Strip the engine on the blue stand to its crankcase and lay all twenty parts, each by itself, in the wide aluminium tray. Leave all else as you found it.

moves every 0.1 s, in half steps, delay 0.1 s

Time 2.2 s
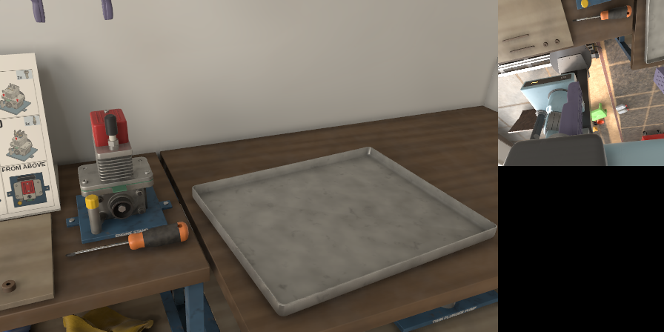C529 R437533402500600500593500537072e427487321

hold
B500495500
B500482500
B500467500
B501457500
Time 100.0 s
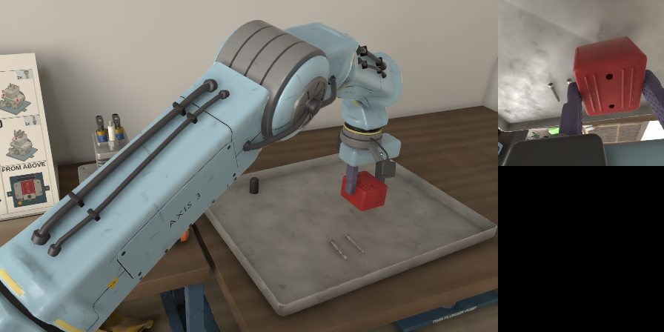C529 R552614427499600500589501545056e508539362

R503544500
R500522500
R500506500
hold
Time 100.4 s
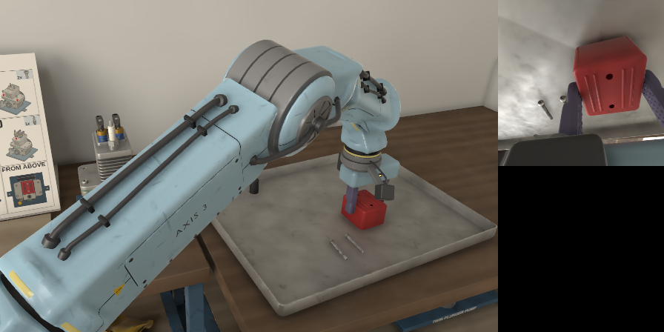C529 R552620427500600500589500545056e509542363

R500500500
hold
R500500500500500500510
R500500500500500500507
hold
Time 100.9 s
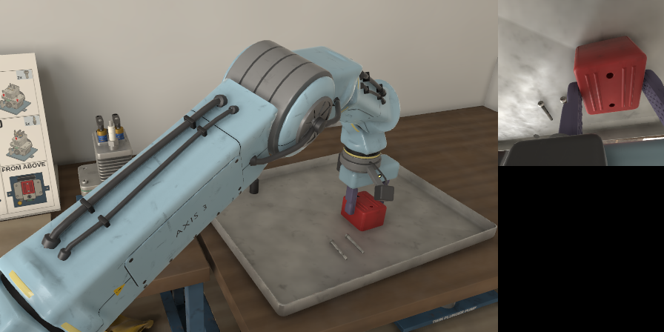C529 R552620427500600500589500545065e510542363

hold
hold
hold
R498486499
R496472499
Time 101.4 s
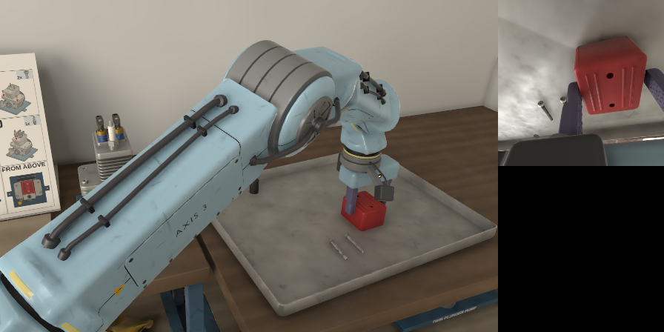C529 R552620426500600500589500545063e510542363

R488450499
R477434501
R450424504
R422426506500502500460
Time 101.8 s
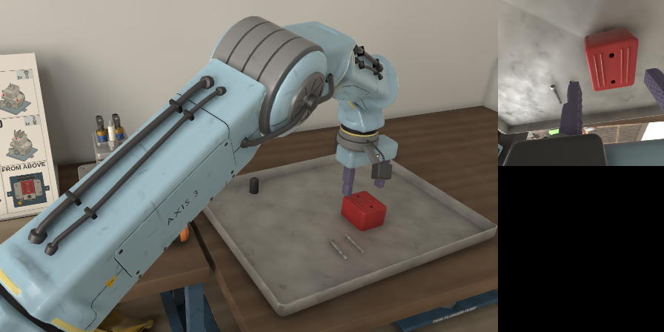C529 R549609426500600500589500545063e507536361

R403432509500502500460
R398442509500502500460
R393450510500502500469e446442486
R391454508500502500500
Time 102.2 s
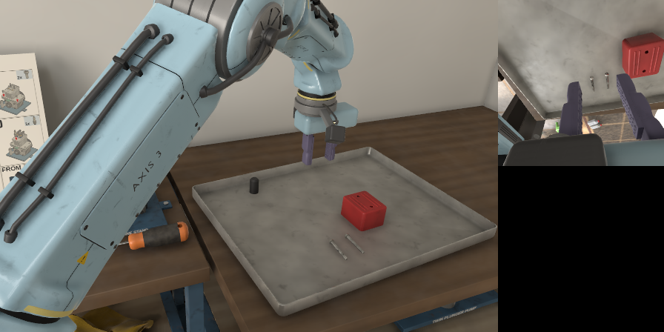C529 R528595428500600500590500543029e495521358

R393458510499502502500
R386458512499502502500
R388462509500504500500
R385464509
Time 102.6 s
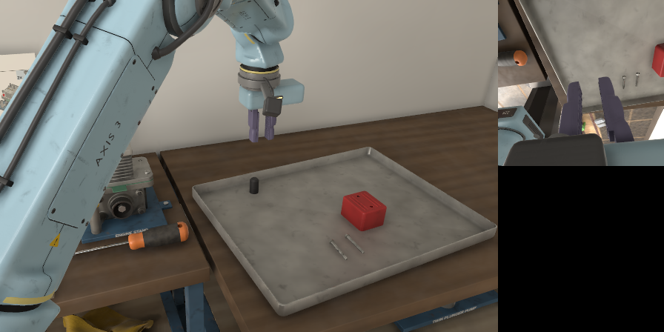C529 R501584430500600500591500541019e479508355

R387468510500502500500
R384472511499502502500
R385474509499502502500
R385476509500504500500
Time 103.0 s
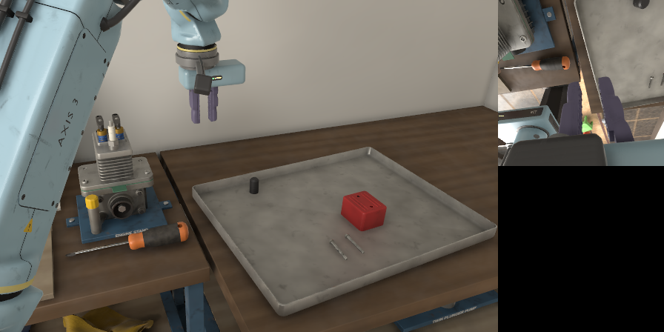C529 R479579432500600500592500540019e470504354

R383480510
R383484510
R395494509e465500512
R411502508500502500500
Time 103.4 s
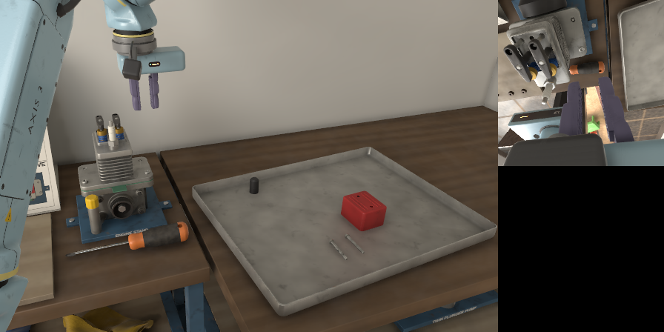C529 R454575434500600500592499539019e459502355

R445514505
R472518502
R494514501
hold
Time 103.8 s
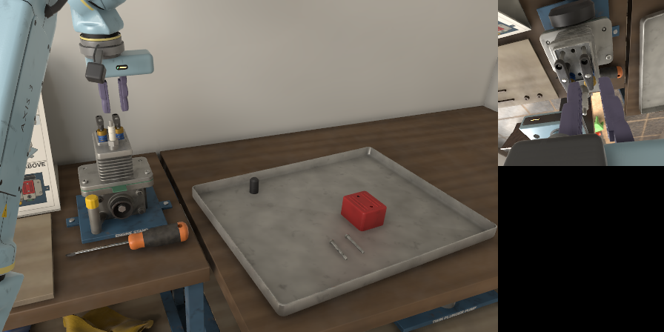C529 R443577435501600500593499538019e454503357

R500500500
hold
R500500500
R500508500499500502500
R502518501
R500520503
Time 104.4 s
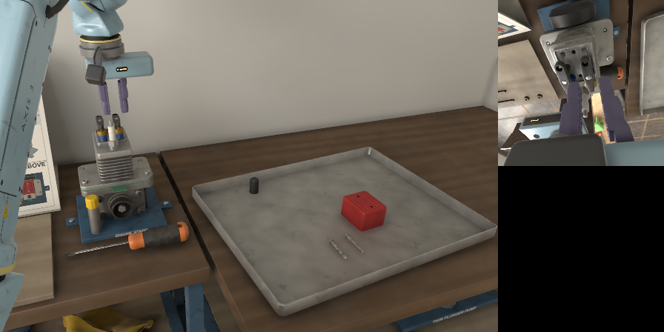C529 R443578435500600500593500538019e455503358

R499516502
R502510501
R504504501500500500491
R504500501
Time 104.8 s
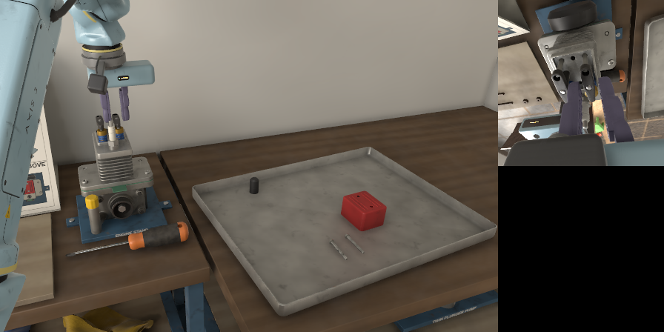C529 R443582435500600500593500538019e455504359

hold
R500500500500500500496
hold
hold
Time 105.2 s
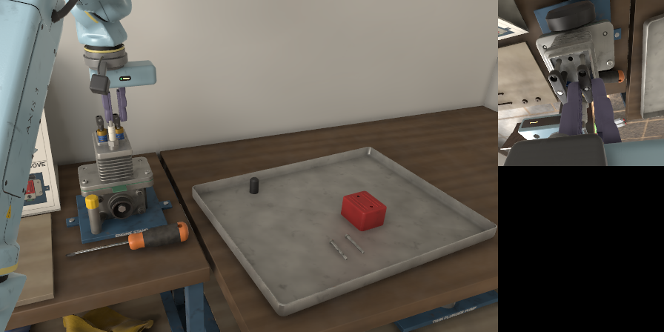C529 R444582435500600500593500538011e455504359

hold
hold
R500488500500500500505
R500478500
R506470502
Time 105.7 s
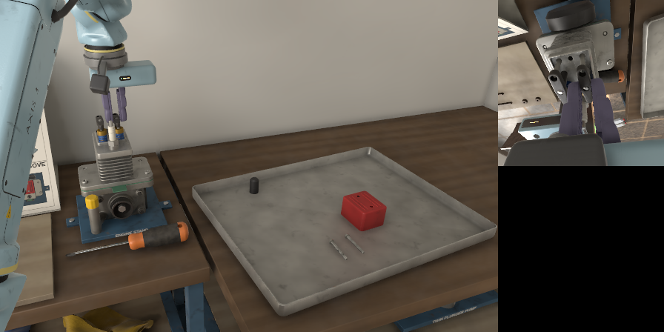C529 R444581435500600500593500538011e455504359

R518474503
R545490505
R575510509
R597530512500498500500
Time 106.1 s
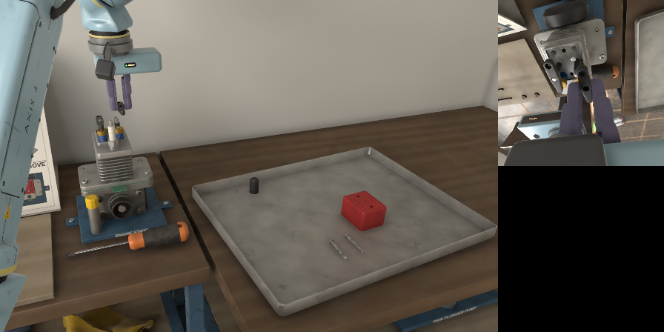C529 R448576436500600500593500538011e456503358

R606540514
R610546514500496500500
R610550514
R607554515500496500500
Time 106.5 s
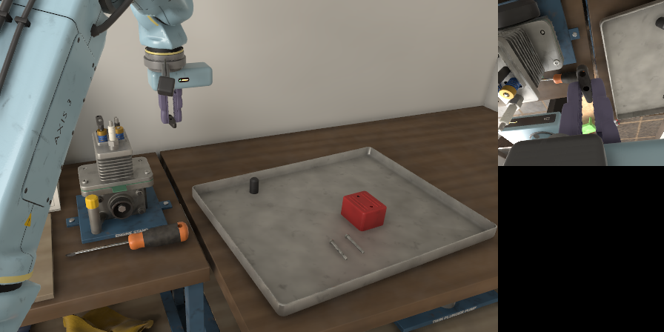C529 R471584439500600500592501540011e466508361

R606556514e561546521
R607560515501496498500
R606562514
R600566515500496500500
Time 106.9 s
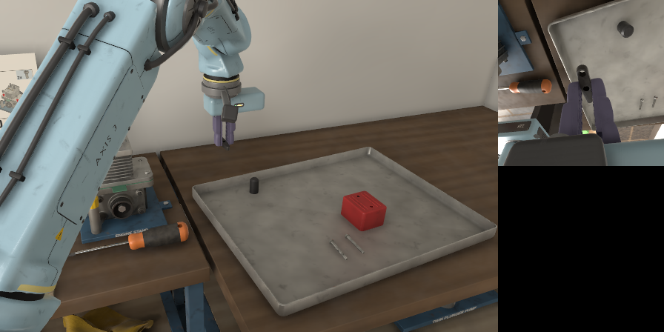C529 R497598443500600500591500542011e482522368

R594568513
R588574511501498498500
R577578508501498498500
R547572506
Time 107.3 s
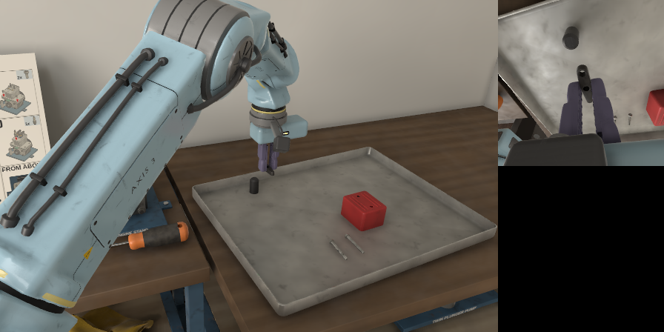C529 R514611445500600499590501544011e490533372

R521562505
R503540502
R500522500
hold
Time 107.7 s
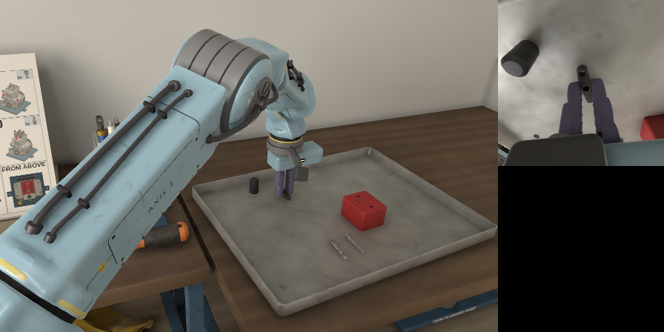C529 R521624446500600500590500545011e494543375

hold
hold
hold
R500500500500500500510
R500500500500500500507
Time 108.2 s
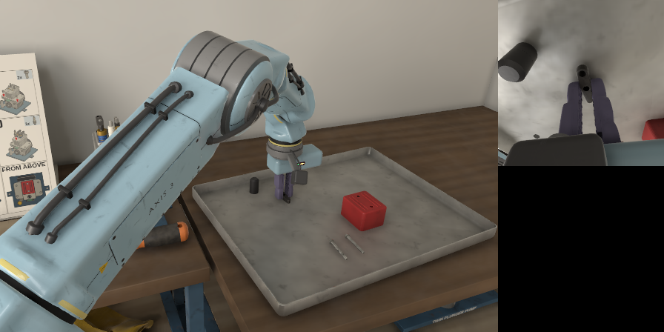C529 R521625446500600500590500545011e494543375

hold
hold
hold
hold
R498486499
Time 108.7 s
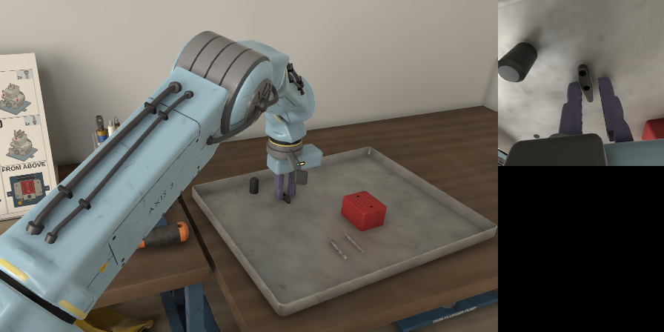C529 R521625446500600500590500545018e494543375

R492470497
R473444496
R451424492
R429414489500502500500
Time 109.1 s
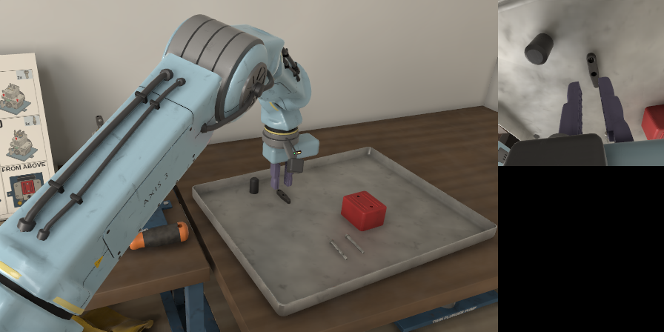C529 R515614445500600500589500545018e491534372

R416418487500504500500e459428471
R403422488e453430469
R401426484500504500500
R397432483
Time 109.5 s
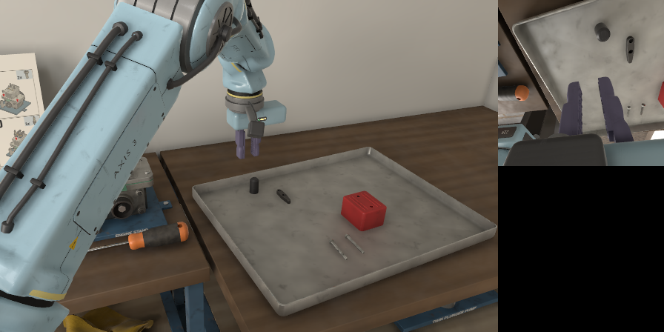C529 R496597442500600500591500542018e480519366

R397436483499504502500
R394438483
R393440485500502500500
R394446483500502500500
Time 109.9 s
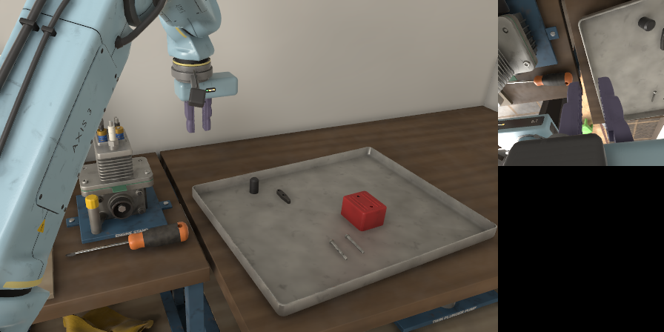C529 R476585439500600500591500541018e471510362

R391450484499504502500
R387456483
R387464483500502500500
R398480484500502500500
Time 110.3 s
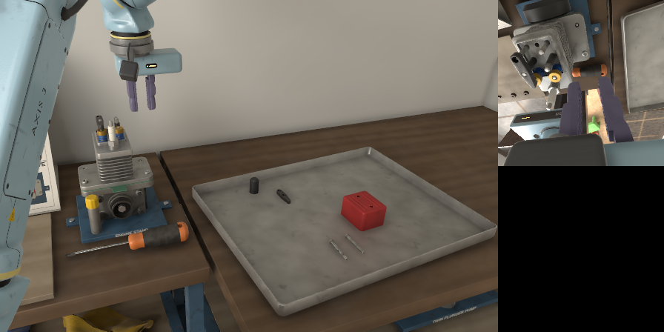C529 R449574434500600500592500538018e456502356

R418500488
R449524493
R478538497
R496538499
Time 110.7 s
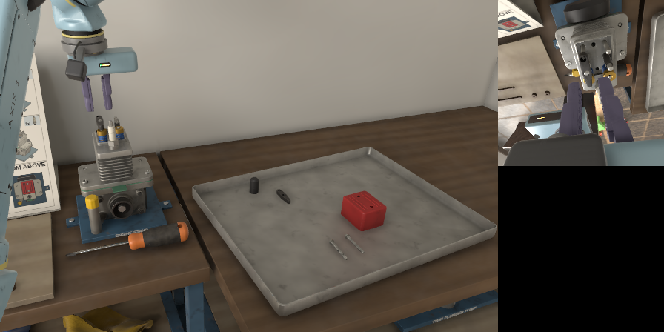C529 R437578432500600500593500538018e451501356

R500528500e509508509
R503514502
R508504503500500500491
R506500502
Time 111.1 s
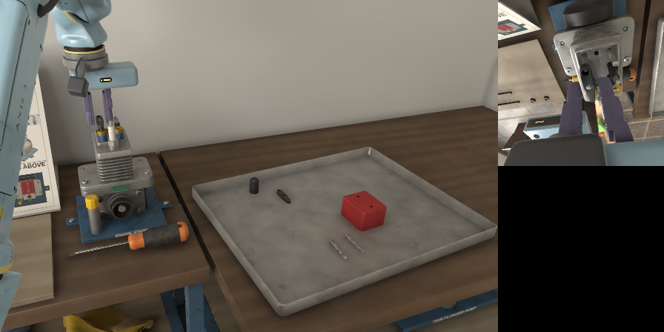C529 R437582433500600500593500538018e452502357

hold
hold
hold
R500500500500500500497
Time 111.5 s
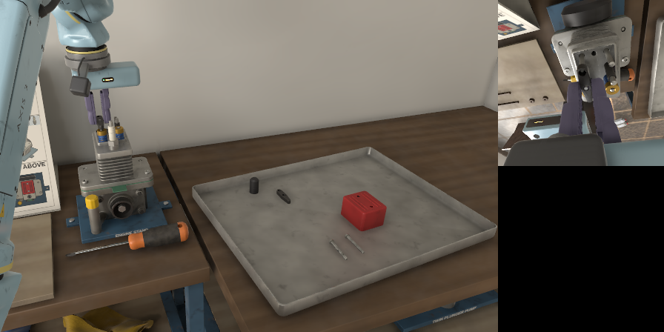C529 R438581433500600500593500538011e453503357

hold
hold
R500490500
R500478500
R504470501
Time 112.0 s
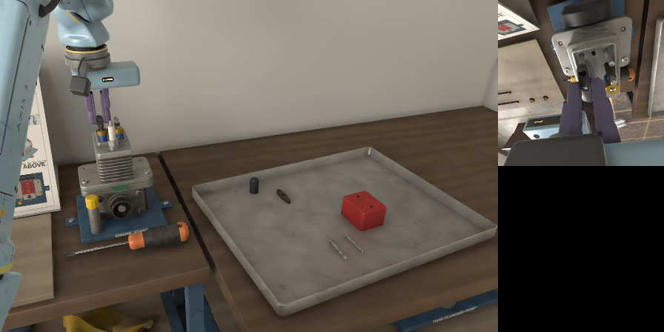C529 R438581433500600500593500538011e453502357

R518470503
R547484509
R580502515
R601520520500498500500
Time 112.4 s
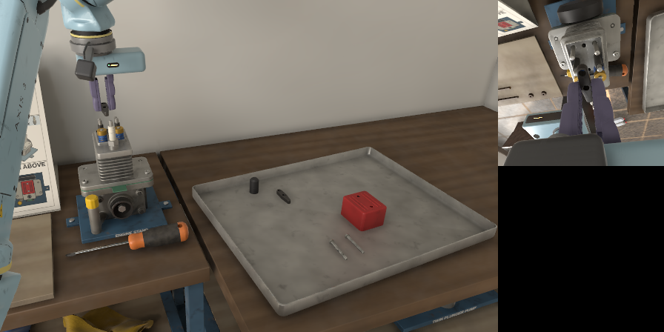C529 R442575434500600500593500538011e454502356

R611530520
R614536520500498500500
R614540520500496500500
R613542521
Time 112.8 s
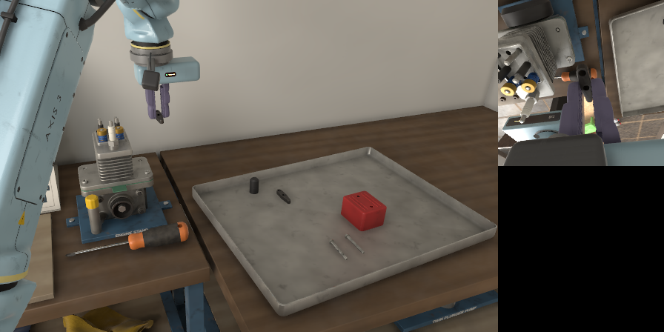C529 R469582439500600500592500539011e467508361

R611544520500498500500
R611548520500496500500e563550525
R608550520
R607552519501498498500
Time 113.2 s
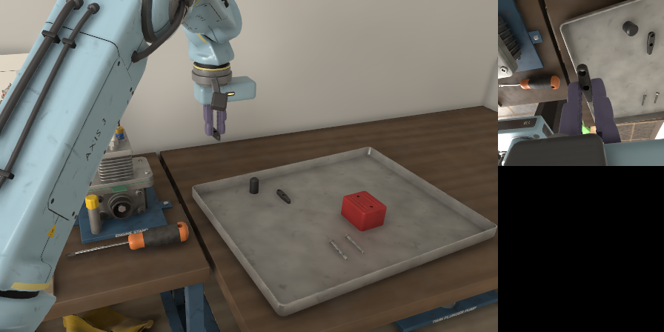C529 R490591442499600500591501542011e476516366

R604556520501498498500
R599560519500496500500
R598566518
R590574518501498498500
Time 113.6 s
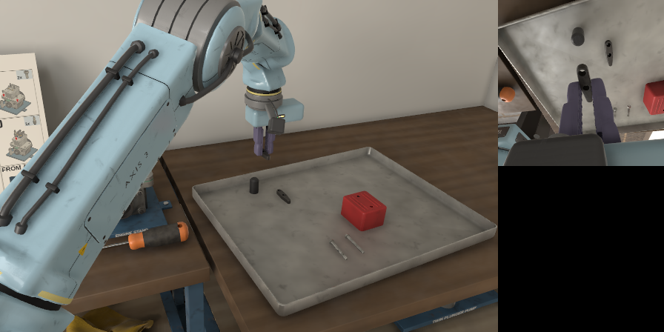C529 R512603447499600500590501544011e488531372

R576576515501498498500
R547574509
R522562503
R506540502
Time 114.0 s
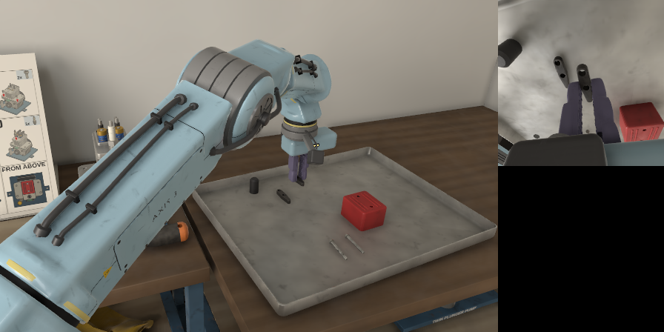C529 R529619450500600500589501545011e496549377

R502522501
R499508502
hold
hold
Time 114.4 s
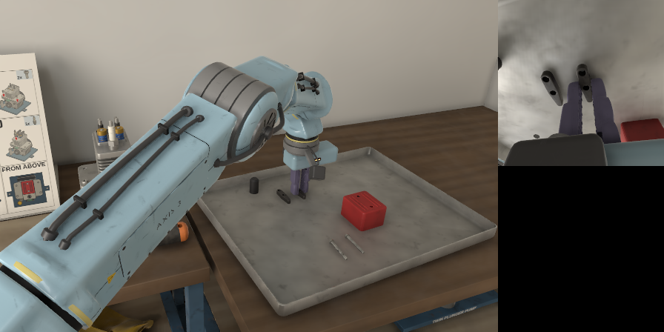C529 R529625450500600500590500545011e497553378

hold
R500500500500500500507
hold
hold
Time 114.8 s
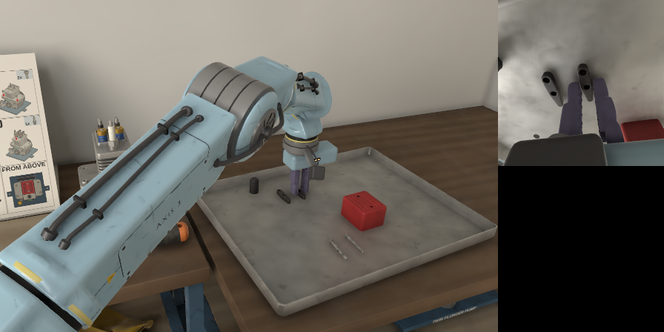C529 R529625450500600500590500545017e496553378

hold
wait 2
R498486499
R492468497
R471444496
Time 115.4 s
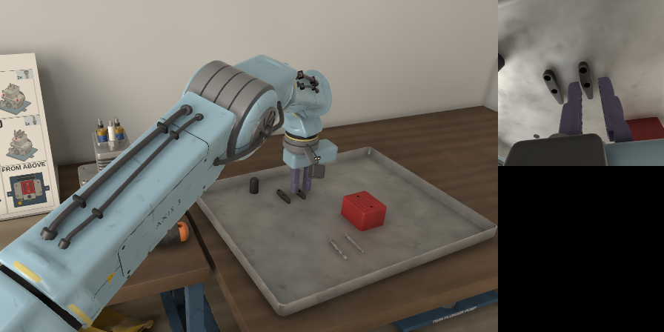C529 R529623450500600500590500545018e496552378

R446426493500502500495
R421420490
R408424488500502500500e458416473
R398432489499502502500e455424473
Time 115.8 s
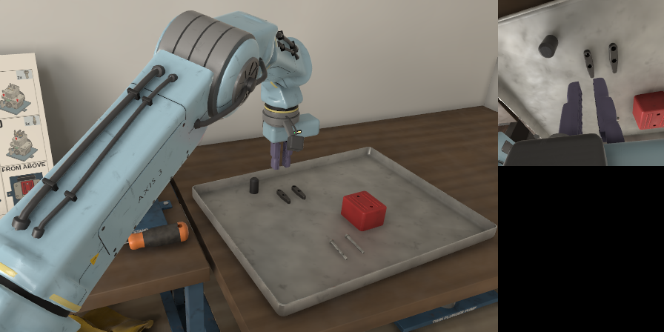C529 R516608448500600500590500544013e490537375

R393434488499504502500
R393440488500504500500
R390444488500504500500
R389446487
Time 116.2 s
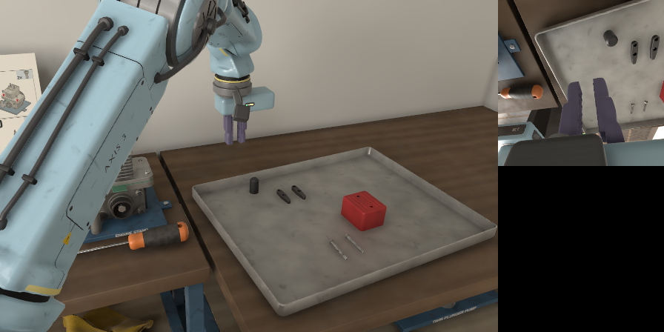C529 R493594446500600500591500541013e479522369

R388448489499502502500
R386450488500504500500
R386454488500504500500
R384460487
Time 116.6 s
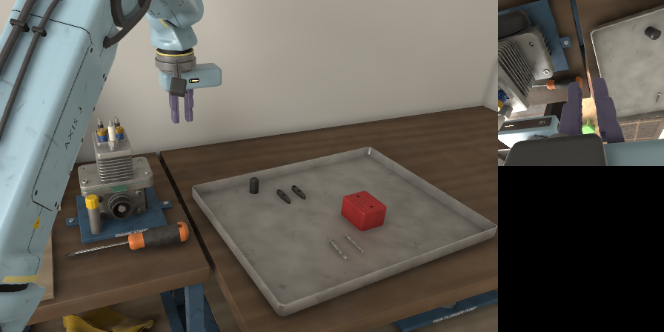C529 R468583443500600500592499539013e467511364

R386466488499502502500
R402480489
R427494492500502500500e475494497
R459518495
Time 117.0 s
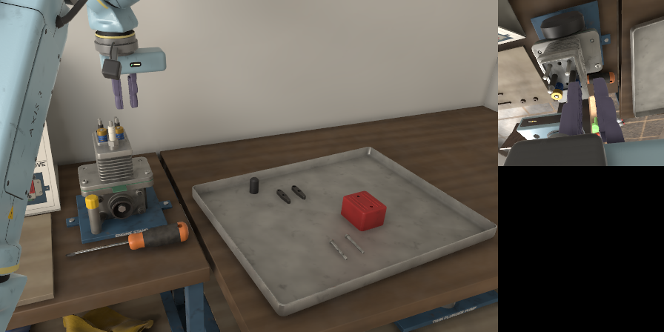C529 R446577440500600500593500538013e455506361

R486536500
R497538500
R500528500
R504512501
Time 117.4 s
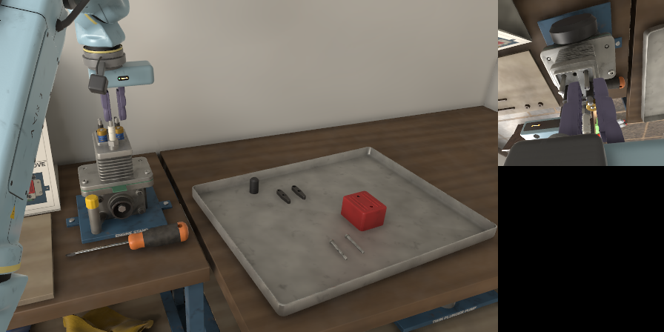C529 R442584440500600500593500537013e454507363

R506504502500500500494
hold
R502500501
hold
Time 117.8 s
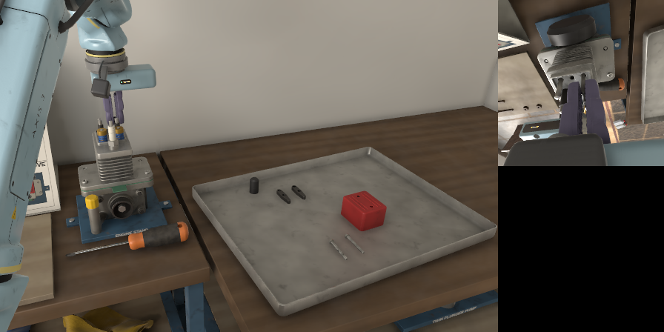C529 R443585440500600500593500537005e455508363

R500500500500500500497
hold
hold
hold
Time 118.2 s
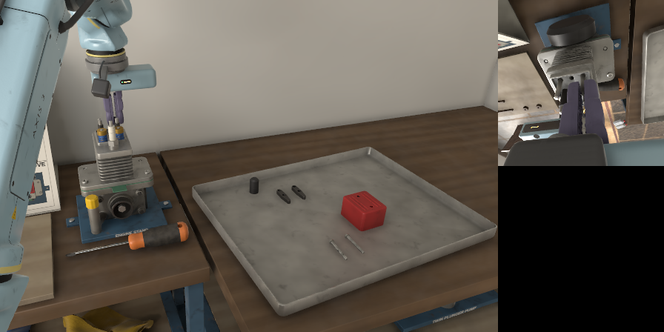C529 R443585440500600500593500537004e455508363

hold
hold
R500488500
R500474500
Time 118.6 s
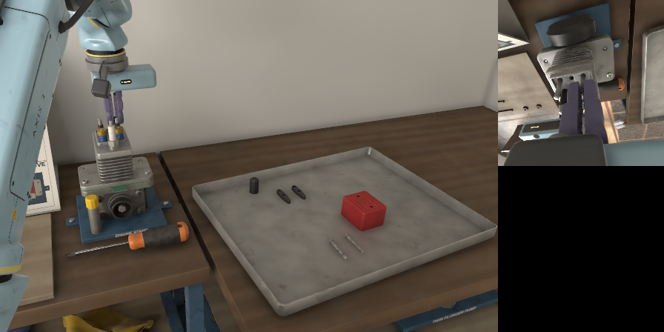C529 R443584440500600500593500537004e455508363

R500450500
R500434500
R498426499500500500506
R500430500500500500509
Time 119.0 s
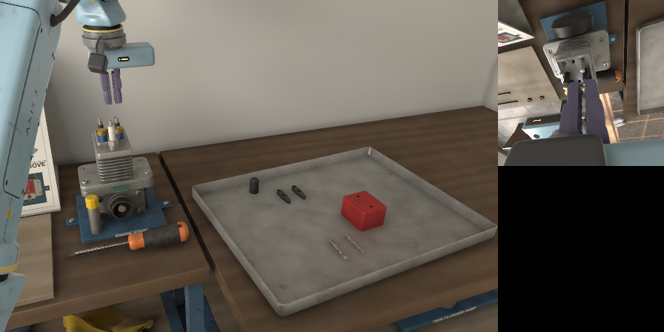C529 R443573440500600500593500537001e454506361

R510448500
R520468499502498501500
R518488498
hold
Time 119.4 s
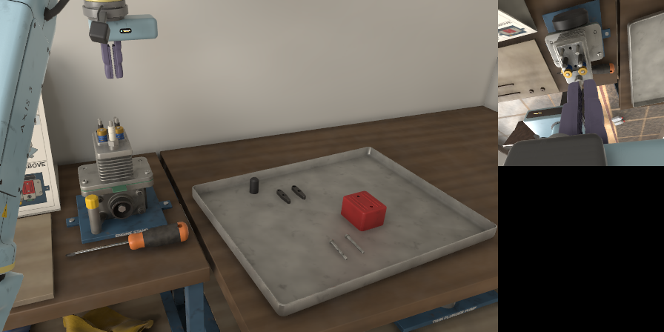C529 R446563440500600501593500538004e453504359

hold
hold
R496514499
R490532500500500500509
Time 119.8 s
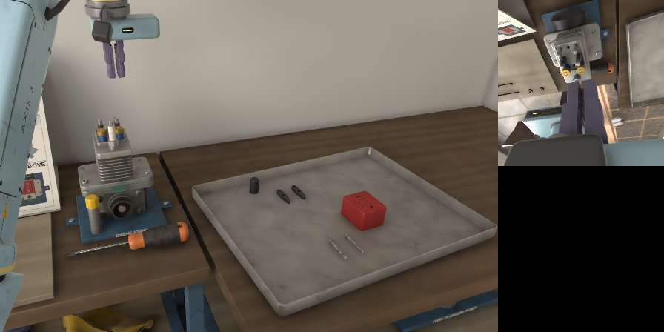C529 R446563440500600501593500538004e454503358

R484558501498500499500
R483576500
R486576500498502499500
R493560500
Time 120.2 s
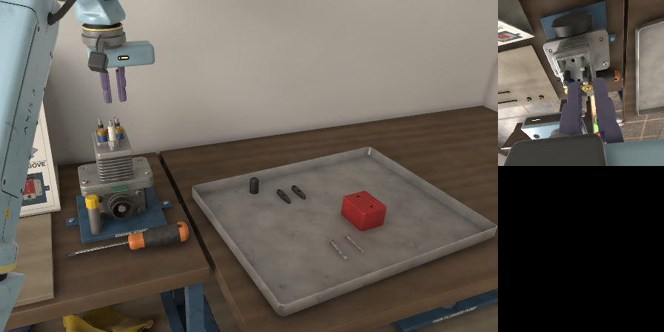C529 R442578440500600500593500537013e453506361

R500540500500500500500
R503528500
R503512502
R503502502500500500494
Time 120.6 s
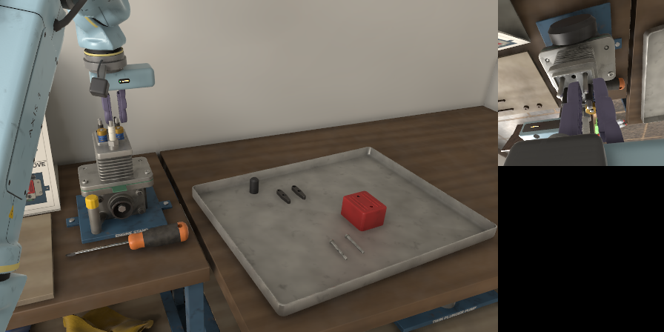C529 R442585440500600500593500538013e454507363

R504500501
hold
R500500500500500500497
hold
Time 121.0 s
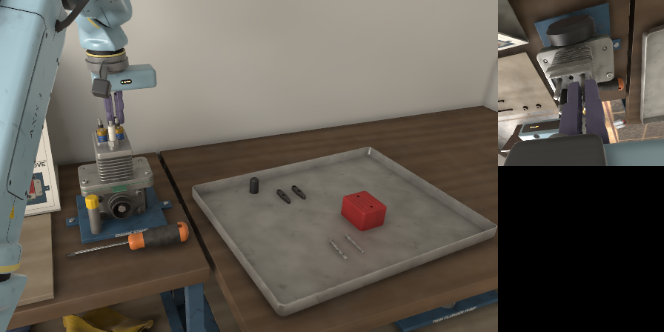C529 R443585440500600500593500537004e454507363

hold
hold
hold
R500488500
